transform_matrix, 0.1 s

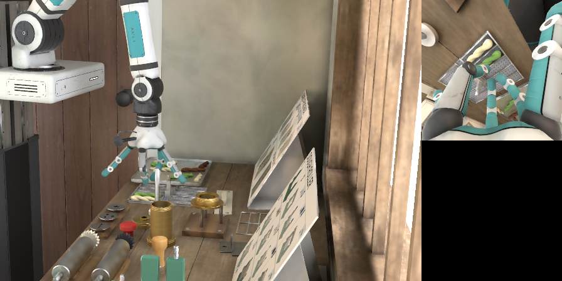R 414 -34 877, 0 0 -100, -9 100 0, 19, tips 0 -17 147, 111 -36 131, 11 14 147, -10 14 147, -110 -36 131. Base. Camera 1112 -1691 1423, -29 93 -24, 95 30 2
matrix: -0.996 -0.094 0.003 0.414 -0.094 0.996 0.001 -0.034 -0.003 0.001 -1.000 0.877; gripper: 0.019; thumb: 0.000 -0.017 0.147; index: 0.111 -0.036 0.131; middle: 0.011 0.014 0.147; ring: -0.010 0.014 0.147; little: -0.110 -0.036 0.131
base: 0.000 0.000 0.000

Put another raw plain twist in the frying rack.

matrix: -0.999 0.055 -0.001 0.411 0.055 0.999 0.001 -0.016 0.001 0.001 -1.000 0.889; gripper: 0.024; thumb: 0.000 -0.020 0.147; index: 0.113 -0.037 0.129; middle: 0.011 0.016 0.147; ring: -0.012 0.017 0.147; little: -0.113 -0.037 0.129
